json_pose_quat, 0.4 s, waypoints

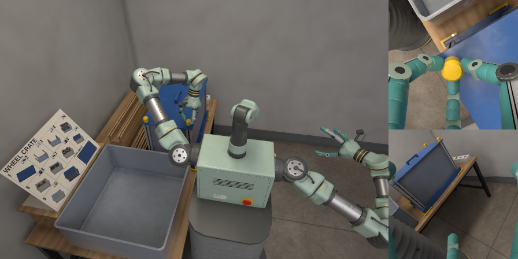R 333 -412 1043, 70 70 -13, 27 -43 -86, 142, tips 0 -82 146, 71 41 146, -71 41 146. L 372 263 1018, -25 15 -96, 2 99 15, 21, tips 0 19 145, 18 -10 145, -15 -9 145. Base. Camera -613 13 1892, 72 16 -68, 20 -98 -3
{"right": {"position": [0.333, -0.412, 1.043], "rotation": [0.523, -0.746, 0.097, -0.400], "gripper": 0.142, "thumb": [0.000, -0.082, 0.146], "index": [0.071, 0.041, 0.146], "middle": [-0.071, 0.041, 0.146]}, "left": {"position": [0.372, 0.263, 1.018], "rotation": [0.126, 0.001, -0.989, -0.076], "gripper": 0.021, "thumb": [0.000, 0.019, 0.145], "index": [0.018, -0.010, 0.145], "middle": [-0.015, -0.009, 0.145]}, "base": [0.000, 0.000, 0.000]}

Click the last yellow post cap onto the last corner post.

{"right": {"rotation": [0.523, -0.746, 0.098, -0.399], "thumb": [0.000, -0.083, 0.147], "index": [0.071, 0.041, 0.147]}, "left": {"position": [0.372, 0.264, 1.006], "gripper": 0.007, "thumb": [0.001, -0.004, 0.132], "index": [-0.011, 0.010, 0.123], "middle": [0.009, 0.005, 0.128]}}
